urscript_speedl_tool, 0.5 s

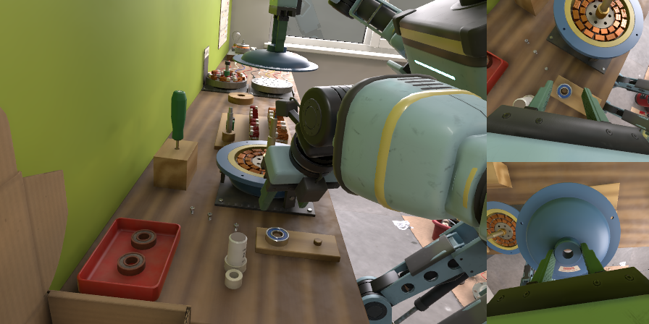R 99 114 990, 0 100 0, -11 1 99, 49. L 93 298 514, -14 86 49, 97 0 26, 56. Base. Camera 387, 4 42 91, 100 -9 0

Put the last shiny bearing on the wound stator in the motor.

speedl(in_tool([0.000, 0.000, 0.000, 0.00, 0.00, 0.00]), a=5) # right
rq_move(165) # right
speedl(in_tool([-0.037, -0.002, 0.058, -0.01, 0.00, 0.02]), a=5) # left
rq_move(125) # left
set_base([0.000, 0.000, 0.000])
